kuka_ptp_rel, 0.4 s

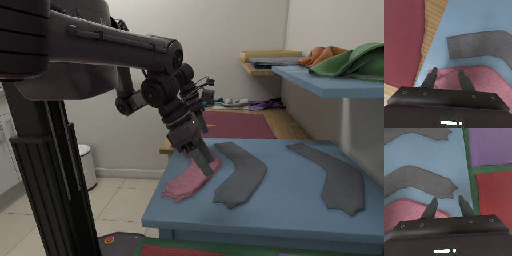R joints 82 52 -96 127 -72 -40 160, 453 -167 243, 50 0 -87, 0 -100 0, 52. L joints -6 19 -24 130 5 -102 41, 413 156 224, 33 9 -94, 30 -96 1, 52. Torso joints 723. Base. Camera 490 -664 510, -14 93 -33, 99 13 -4

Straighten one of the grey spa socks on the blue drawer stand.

R: PTP_REL {A1 -0.81, A2 -2.51, A3 1.11, A4 -8.28, A5 3.93, A6 1.78, A7 -7.00}
L: PTP_REL {A1 3.39, A2 -6.02, A3 5.95, A4 -6.78, A5 -4.22, A6 9.99, A7 -15.68}
